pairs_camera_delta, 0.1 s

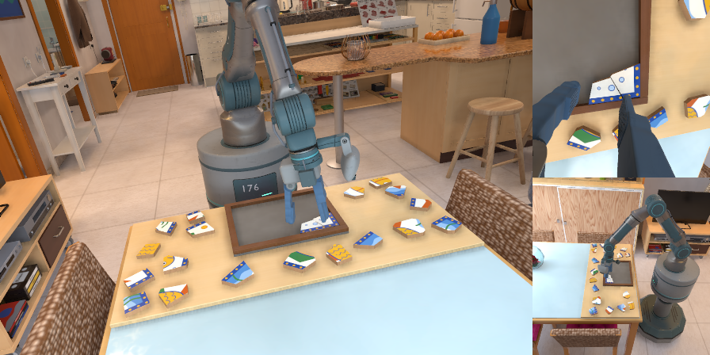R 127 87 905, 28 88 39, 94 -17 -28, 62. Base. Camera 1295, -11 -89 -43

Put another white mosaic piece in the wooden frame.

position x=-37 y=+4 z=-10 rotation rx=+0.9 ry=+6.1 rz=+3.0 | base forward=+0 left=+0 turn_left=+0.0
